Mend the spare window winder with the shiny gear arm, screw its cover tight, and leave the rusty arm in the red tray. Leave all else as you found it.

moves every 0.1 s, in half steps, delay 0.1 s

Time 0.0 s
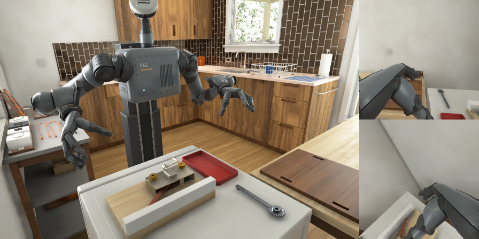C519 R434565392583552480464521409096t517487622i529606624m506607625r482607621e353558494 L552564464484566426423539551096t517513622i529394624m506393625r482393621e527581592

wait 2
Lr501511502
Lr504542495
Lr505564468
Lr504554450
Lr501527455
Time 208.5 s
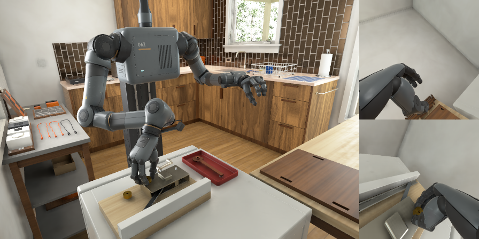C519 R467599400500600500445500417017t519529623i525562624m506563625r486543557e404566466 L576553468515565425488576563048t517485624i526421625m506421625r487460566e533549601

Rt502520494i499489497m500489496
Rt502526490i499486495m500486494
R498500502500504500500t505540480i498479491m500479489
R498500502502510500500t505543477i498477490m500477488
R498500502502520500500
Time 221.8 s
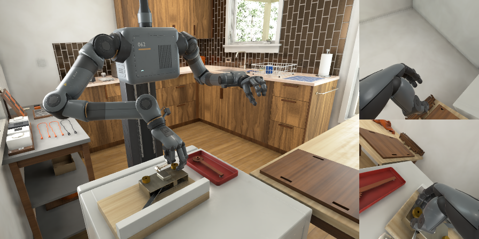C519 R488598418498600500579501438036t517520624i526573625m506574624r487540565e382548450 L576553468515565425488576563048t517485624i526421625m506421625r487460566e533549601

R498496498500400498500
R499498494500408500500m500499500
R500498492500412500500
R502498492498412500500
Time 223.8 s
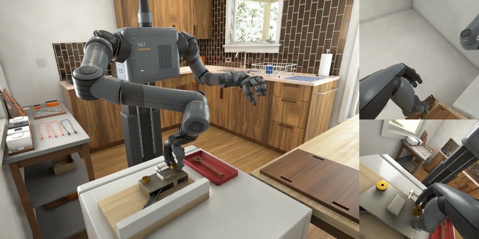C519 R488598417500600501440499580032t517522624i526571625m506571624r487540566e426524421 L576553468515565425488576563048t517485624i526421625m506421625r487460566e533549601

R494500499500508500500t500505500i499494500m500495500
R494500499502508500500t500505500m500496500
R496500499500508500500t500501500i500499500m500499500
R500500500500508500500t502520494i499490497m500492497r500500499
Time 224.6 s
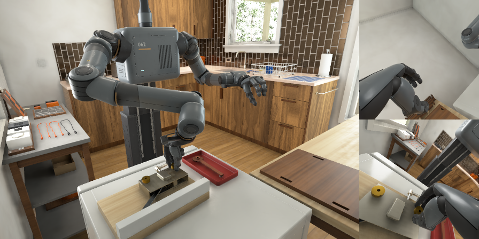C519 R488598417499600500456500590016t516531623i525563624m506565624r487540564e423524421 L576553468515565425488576563048t517485624i526421625m506421625r487460566e533549601

R502498500502604498500t504527489i499485495m500485494e423502504
R502496500502606498500t503524491i499487496m500488496r500500497
R502496500500608498500t503521493i499489497m500489496r500500497
R502496500500606498500t502516495i499491498m500491497
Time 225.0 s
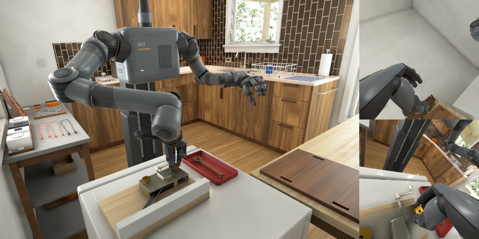C519 R487599417500600501531500595016t516531623i525563625m506565624r487540560e408525423 L575553468515565425488576563048t517485624i526421625m506421625r487460566e533549601

R502496500500606498500t502512497i499493498m500493498r500501497e410482522
R500496498502606498500t501508498i500494498m500494498
R500498500502600498500t501506498i500496498m500495498
R500498502500590498500t501504499i500497499m500496499r500502499e441516539
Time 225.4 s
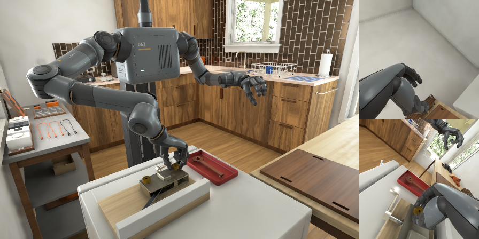C519 R488599417499600501589501545018t516530623i525564625m506566625r487541557e389522427 L576553468515565425488576563048t517485624i526421625m506421625r487460566e533549601

R500496502500588498500t501505499i500496499m500495498r500501500
R500496502500588498500t502511497i499494498m500492497r500501501e463564558
R501498504500590498500t502518495i499490497m500488495
R502500502500598498500t502519494i499489497
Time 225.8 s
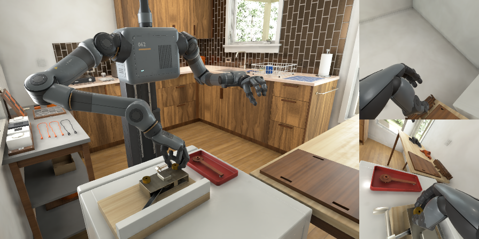C519 R488598418499600502596501472017t517531623i525563624m506566625r486543558e378535441 L576553468515565425488576564048t517485624i526421625m506421625r487460566e533549601

R500500500500606500500m500487494r500500499
R500500500500608502500t502516495
R500502500500610502500t502514496i499492498m500490496
R498502498500610502500t502512497i499493498e591576554
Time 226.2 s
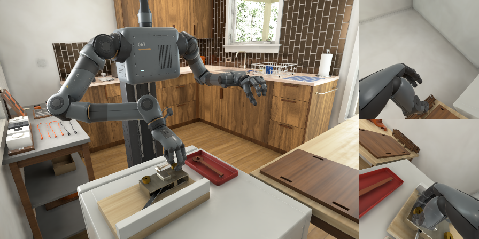C519 R489598418500600502556501417016t517531623i525562625m506566625r486543557e383551453 L576553468515565425488576563048t517485624i526421625m506421625r487460566e533549601

R498502500500608502500t501510497i500494498m500492497
R498504500500608502500t501508497i500495498m500493497
R500504502500590502500t500507498i500496499m500494498e600532531
R499502504502550502500t500508498m500493497
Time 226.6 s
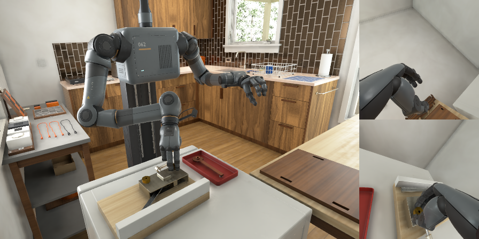C519 R489598418501600500480501402017t517530623i525563624m506565625r486542557e404565464 L576553468515565425488576563048t517485624i526421625m506421625r487460566e533549601

R497502504502514502500t501514496i499492498m500490496
Rt502522493i499488496m500485494r500500501
Rm500486494
Ri499490497r500501500
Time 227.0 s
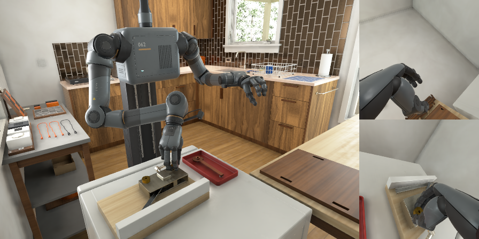C519 R489598418500600500467500406016t517530623i525562624m506564624r486542557e412567465 L576553468515565425488576563048t517485624i526421625m506421625r487460566e533549601

R499502504500500502500t501513496i500494498m500492497r500500499
R499502504500504502500t500502500i500499500m500499500
R500502502502506500500t500499500i500501500m500501500r500499500
R500500502502506500500t500498500i500501500m500501500
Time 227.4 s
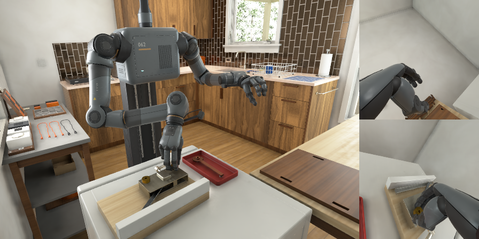C519 R489598418500600500465500407018t517530623i525563625m506566625r486543556e412567466 L576553468515565425488576563048t517485624i526421625m506421625r487460566e533549601

R500498502502488500500t500498500i500502500m500501500
R500496502500442502500t500497500i500502500m500502500
R497496504498404502500t500493500i501509500m500507499r500499503e396466462
R495496503498390500500r500499505
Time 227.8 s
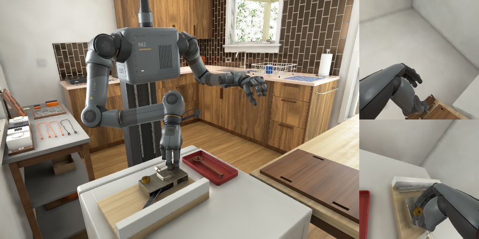C519 R489598418499600500490500401023t517527623i525566625m506568625r487542557e408566464 L576553468515565425488576563048t517485624i526421625m506421625r487460566e533549601

R497498504500386500500t500495500i501506500m500504500r500499505
R499498504500386500500r500499506e405422445
R500498502500386500500r500499505
R500498500500386500500t500499500
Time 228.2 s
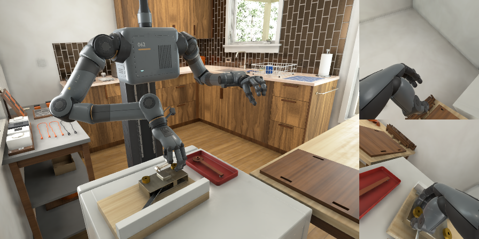C519 R488598418499600501567501426035t517521623i526573625m506573625r487540563e385553454 L575553468515565425488576563048t517485624i526421625m506421625r487460566e533549601

R500496498500390498500r500500502
R499496496500400498500
R497498493498408498500
R499498494498412500500
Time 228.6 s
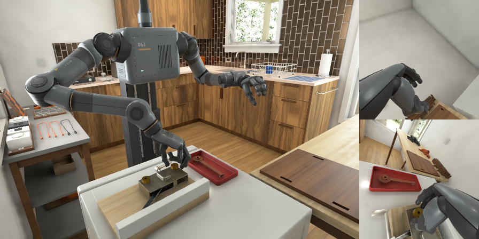C519 R488598418499600500600501503036t517521623i526573625m506573625r487540566e380527434 L575553468515565425488576563048t517485624i526421625m506421625r487460566e533549601

R501498494500412500500e545468458
R501498496500408502500
R502498500500398500500
R502498500500390500500
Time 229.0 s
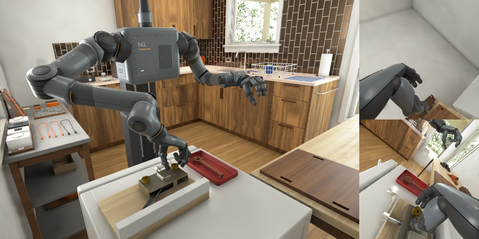C519 R488598417499600499581501558036t517521623i526573625m506573625r487540566e388523428 L576553468515565425488576563048t517485624i526421625m506421625r487460566e533549601

R504500501500386502500
R504500501500386502500
R502502500500386502500
R502502502500386502500e596494489
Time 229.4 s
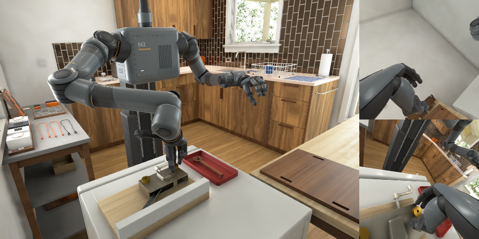C519 R488598417501600500502500600036t517521623i526573625m506573625r487540566e412526422 L576553468515565425488576564048t517485624i526421625m506421625r487460566e533549601

R502502502498384502500
R502502500498404502500
R500502500500448502500
R500500500500482502500
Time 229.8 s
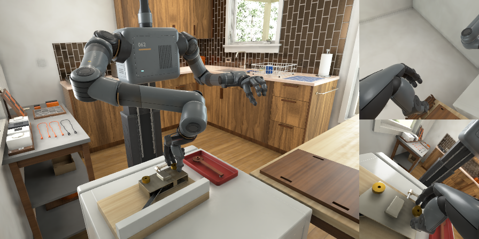C519 R488598417500600501442500582036t517521623i526573625m506573625r487540566e424525421 L576553468515565425488576563048t517485624i526421625m506421625r487460566e533549601

hold
hold
R498500500500504500500t500504500i500495500m500495500
R498500500500508500500t500510500i499494500
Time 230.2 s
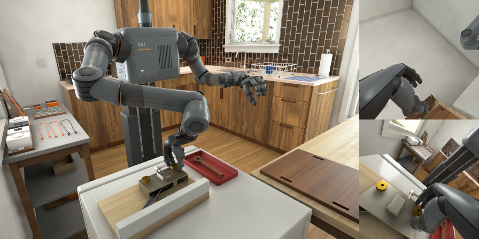C519 R488598417500600501440499580036t517521623i526573625m506573625r487540566e426525422 L576553468515565425488576563048t517485624i526421625m506421625r487460566e533549601

R498500500500508500500t500505500m500494500
R498500500500508500500t500504500i499494500m500494500
R498500500500508500500t500499500i500499500m500499500
R498500500500508500500t501513497i499493498m500495498r500500499
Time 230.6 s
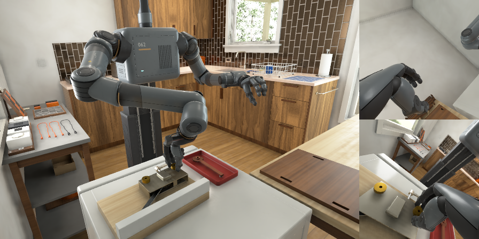C519 R488598417500600501446499584022t517526624i525565625m506565625r487540566e424525422 L576553468515565425488576563048t517485624i526421625m506421625r487460566e533549601

R498498500500508500500t503530489i499486495m500488494r500500497
R498498500500514500500t504533486i499484494m500485493
R500498500500548500500r500500497e472498498
R500498502500586498500t504531486i499484494r500500497
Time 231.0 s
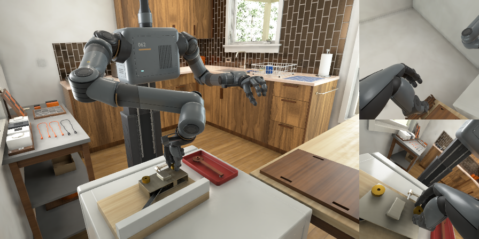C519 R488599417499600500454500589017t517531623i525563624m506564624r487540564e423525422 L576553468515565425488576564048t517485624i526421625m506421625r487460566e533549601

R500496502502604498500t504529487i499485494
R500496500502606498500r500500497
R502496500502606498500r500500497e407494513
R502496500500608498500
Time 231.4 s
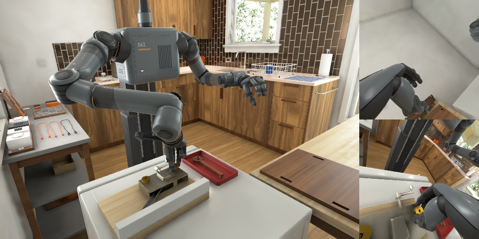C519 R487599417499600501538500592016t516531622i525564624m506565624r487540560e403526424 L575553468515565425488576563048t517485624i526421625m506421625r487460566e533549601

R502494500500608498500t504528488i499485495r500501498
R502494500500606498500t504527489i499486495m500486494r500501498
R502494500500598498500
R502494502501590496500t504525490m500487494r500501499e441512539
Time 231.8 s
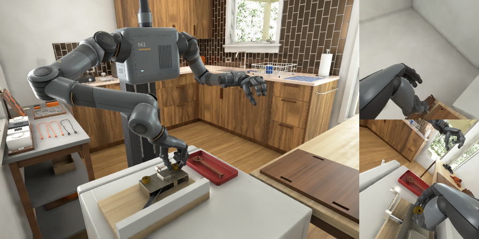C519 R487599417498600500588501547017t517531622i525564624m506565624r487541558e389524428 L576553468515565425488576563048t517485624i526421625m506421625r487460566e533549601

R501494504501588496500t503524491i499487496
R503494505503588496500t503523491m500488495r500502499e464560556
R505494505502590498500t503522492i499488496
R503494505500598498500t504522492i499489496m500489495
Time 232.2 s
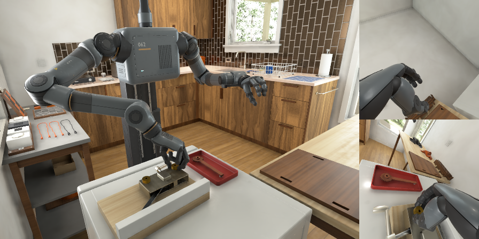C519 R488599418499600501597501474017t516531622i525564624m506565624r486543556e378535441 L576553468515565425488576564048t517485624i526421625m506421625r487460566e533549601

R503496505500606500500t504521492
R504496503500608500500t504520493
R504496501500608500500t504522492i499488496m500488495
R504498501500610500500t504526490i499486495m500486494e590574556
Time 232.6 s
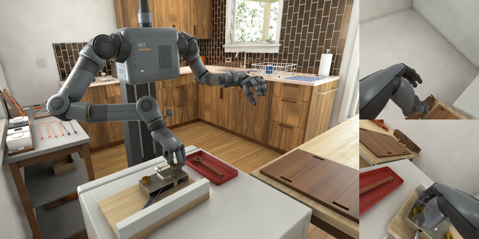C519 R488599418500600501549501413017t517531622i525564624m506565624r486543556e387556457 L576553468515565425488576564048t517485624i526421625m506421625r487460566e533549601

R502498500500608502500t504527489
R502498500500608502500t504529488i499483494m500483493
R502498502502594502500
R502498502502554502500e563514513
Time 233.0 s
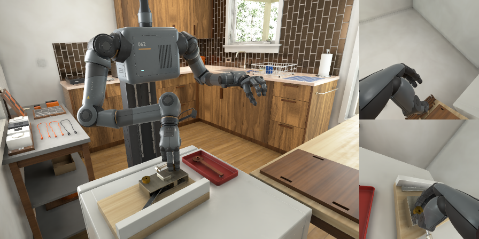C519 R489599418501600501475501403016t517531623i525563624m506565624r486543556e409567467 L576553468515565425488576563048t517485624i526421625m506421625r487460566e533549601

R501498504500518502500t503527489i499485495m500485493
Rt504525491i499486496m500485494
Rt503523492i499487496m500486494
R499498504502500500500t502515496i499491498m500491497
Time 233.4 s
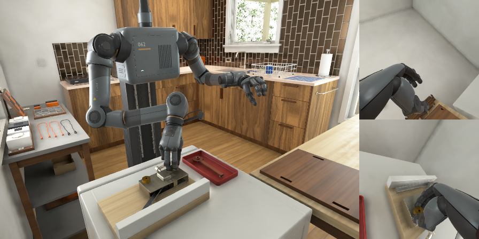C519 R489599418500600500467500406016t517531623i525563625m506565624r486543556e412567466 L576553468515565425488576564048t517485624i526421625m506421625r487460566e533549601

R499498504502502500500t500504499i500498499m500498499
R499498504502506500500t500500499i500501500m500501500
R499498504500508500500t500499499i500501499
R500496502500492502500t500498500i500501500m500501500
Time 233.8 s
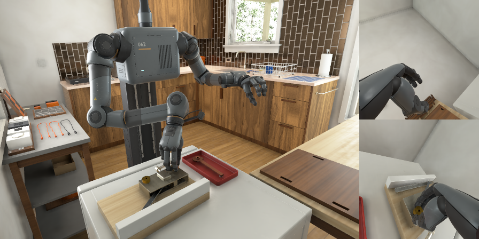C519 R489598418500600500463500407021t517529623i525566625m506567625r486543556e413567467 L576553468515565425488576563048t517485624i526421625m506421625r487460566e533549601

R500494502500448502500t500498500i500502499m500502499
R499494504500408500500t500492501i501506500m500506500r500499502e401472465
R497498504500390500500i501507500m500507500r500498506
R496498501500386500500m500505500r500497506
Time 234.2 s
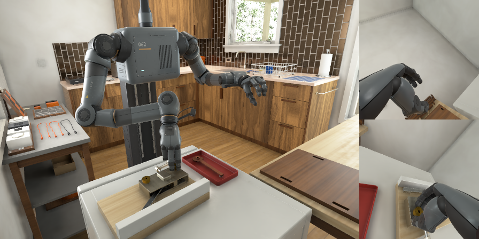C519 R489598418500600500508500400028t517525623i526569624m506571624r486543557e403564463 L576553468515565425488576563048t517485624i526421625m506421625r487460566e533549601

R498498502498386500500m500501500r500498507e401424445
R500498502498386500500r500499505
R500500502500388500500r500500504
R498498500500390500500
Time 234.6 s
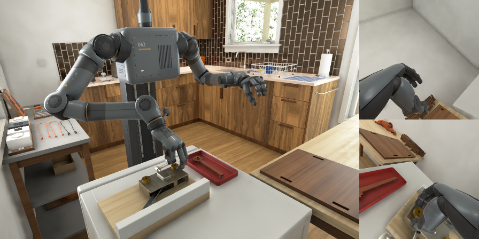C519 R489598418499600500580501440036t517521623i526573625m506573625r487540565e382549452 L576553468515565425488576563048t517485624i526421625m506421625r487460566e533549601

R496498497500398500500
R497498493500404500500
R500498492500408500500e533432441
R499498494500412500500e545468458
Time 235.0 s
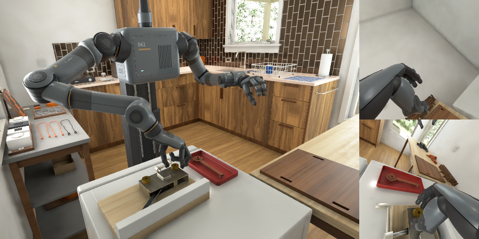C519 R488598417499600499598501518036t517521623i526573625m506573625r487540566e382525432 L576553468515565425488576563048t517485624i526421625m506421625r487460566e533549601

R500500498500406500500
R500500500500398500500
R502498498502390502500
R502498498502388502500
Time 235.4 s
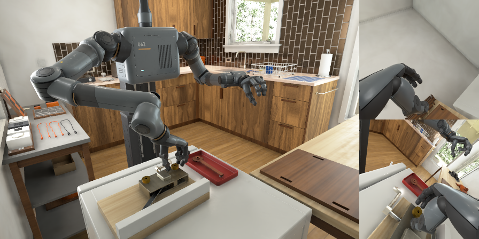C519 R488598417500600499568500574036t517521623i526573625m506573625r487540566e392524427 L575553468515565425488576563048t517485624i526421625m506421625r487460566e533549601

R504500501500386502500
R502504502500388502500
R502504502498386502500
R500504502498386502500e585488493
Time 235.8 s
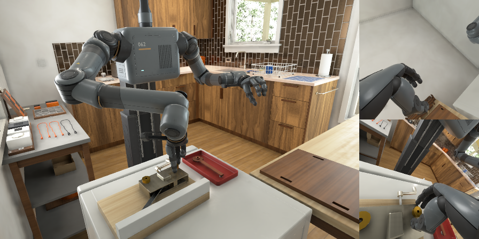C519 R488598417501600500481500598036t517521623i526573625m506573625r487540566e417527422 L576553468515565425488576563048t517485624i526421625m506421625r487460566e533549601

R500502502498402502500
R500500500500448502500
R500500500500484502500
hold
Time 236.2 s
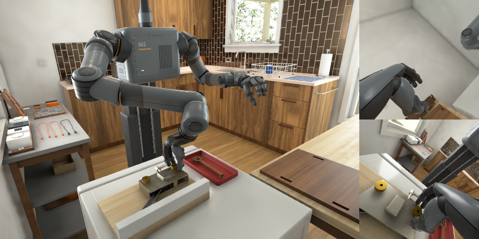C519 R488598417500600501440500580036t517521623i526573625m506573625r487540566e425525422 L576553468515565425488576563048t517485624i526421625m506421625r487460566e533549601

hold
R500500498500504500500t500504500i500496500m500495500
R500500498500506500500t500505500i499490500
R498500498500508500500i500495500m500495500
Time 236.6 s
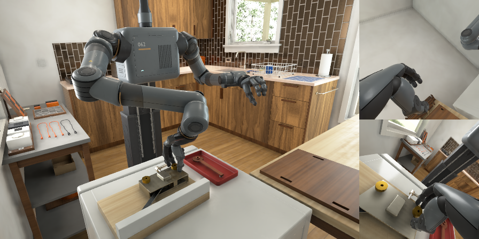C519 R488599417500600500441500581032t517522623i526571625m506571625r487540566e425525422 L576553468515565425488576563048t517485624i526421625m506421625r487460566e533549601

R496500497500508500500t500504500i500495500m500495500
R496500497500508500500t500504500i500497500m500495500
R498500500500508500500
R500498500500508500500t500504500m500499500
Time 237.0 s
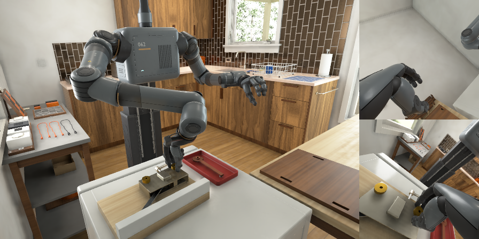C519 R488599417500600500446500584022t517527624i525565625m506565625r487540566e424525422 L576553468515565425488576563048t517485624i526421625m506421625r487460566e533549601

R500500500500514500500t502518495i499491497m500491496r500500499
R500500500502550500500t504535485i499482493m500482491r500500497
R500498500502586500500
R502498500502604498500t503527490i499485495m500485494r500500497e423504504
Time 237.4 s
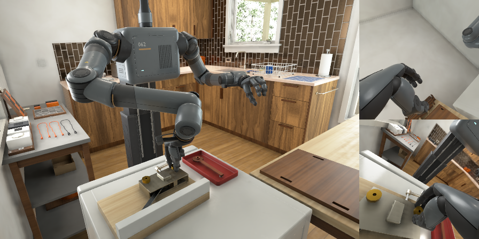C519 R488599417499600500480499598016t516531623i525563624m506564624r487540564e418526422 L576553468515565425488576563048t517485624i526421625m506421625r487460566e533549601

R502496500500606498500t503522492i499487496m500486495r500500497
R502496500500606498500t503521492
R502496500500606498500t503520493i499489496m500488495r500500497
R502496498500608498500t502516495i499491497m500490496r500500497e405484523
